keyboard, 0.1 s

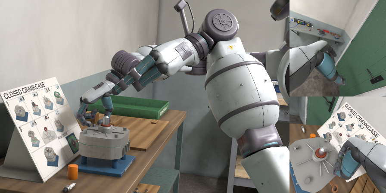R -155 399 1603, 0 100 0, -93 0 -38, 9, tips 24 37 133, 26 79 135, 8 54 93. L -33 148 999, -78 61 14, 14 -4 99, 68, tips 21 2 153, 21 -118 155, 9 -54 93. Base. Camera 1380, 1 17 99, 100 -7 0

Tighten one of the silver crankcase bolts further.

R> f1 q8 L> x1
